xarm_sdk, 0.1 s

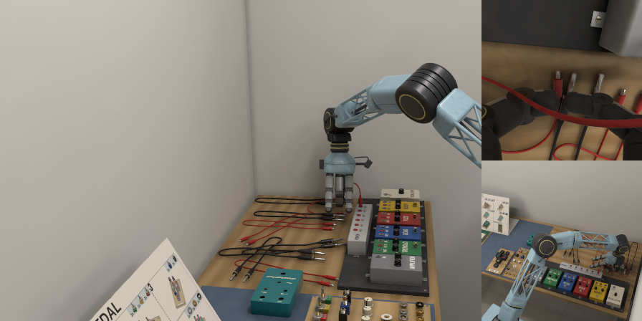R 743 -312 32, -5 18 -98, -23 96 18, 3, tips 0 -15 158, 30 124 157, 0 12 160, -30 125 157. Base. Camera 241 1500 722, 41 -87 -27, -91 -41 -5
arm.set_servo_cartesian([742.7, -312.4, 32.0, 169.4, -0.2, -166.3])
arm.set_gripper_position(19)
arm.move_thumb(0.0, -14.6, 157.5)
arm.move_index(30.3, 124.4, 157.2)
arm.move_middle(0.0, 12.1, 159.8)
arm.move_ring(-30.3, 125.0, 156.8)
base.move(0.0, 0.0, 0.0)

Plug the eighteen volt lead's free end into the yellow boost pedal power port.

arm.set_servo_cartesian([741.2, -311.9, 26.4, 169.4, -0.2, -168.8])
arm.set_gripper_position(21)
arm.move_thumb(0.0, -14.9, 157.6)
arm.move_index(30.3, 124.8, 156.9)
arm.move_middle(0.0, 12.3, 159.7)
arm.move_ring(-30.3, 124.3, 156.7)
